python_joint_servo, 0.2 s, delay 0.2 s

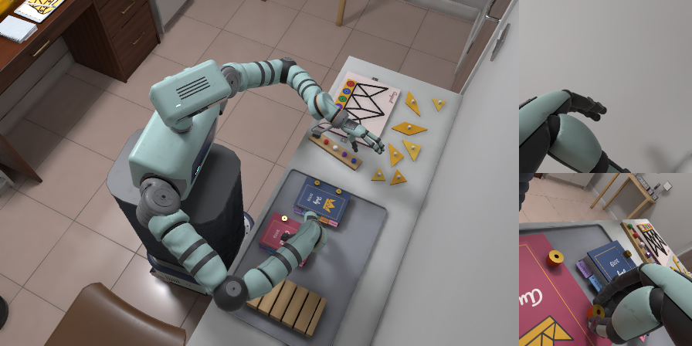R joints 80 49 -74 96 123 -60 -28, 479 -43 52, -3 0 -100, -11 99 1, 9, tips 13 29 104, 20 53 105, 5 50 105. L joints 41 58 -20 122 38 -59 62, 593 199 227, 63 -20 -75, -72 22 -66, 81, tips 13 10 103, 20 -89 104, 6 -90 105. Torso joints 189. Base. Camera 547 -639 1438, -18 46 -87, 94 33 -2
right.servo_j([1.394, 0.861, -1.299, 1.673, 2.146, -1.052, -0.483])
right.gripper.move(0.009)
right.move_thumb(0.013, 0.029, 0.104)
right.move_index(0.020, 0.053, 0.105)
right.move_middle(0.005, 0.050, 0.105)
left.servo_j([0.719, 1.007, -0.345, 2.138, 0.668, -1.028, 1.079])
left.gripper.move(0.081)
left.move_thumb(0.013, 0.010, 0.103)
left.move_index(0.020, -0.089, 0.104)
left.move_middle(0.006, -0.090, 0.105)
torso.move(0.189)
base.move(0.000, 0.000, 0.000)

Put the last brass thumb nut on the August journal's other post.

right.servo_j([1.387, 0.869, -1.312, 1.693, 2.091, -1.003, -0.429])
right.gripper.move(0.000)
right.move_thumb(0.014, 0.042, 0.100)
right.move_index(0.019, 0.046, 0.103)
right.move_middle(0.005, 0.044, 0.102)
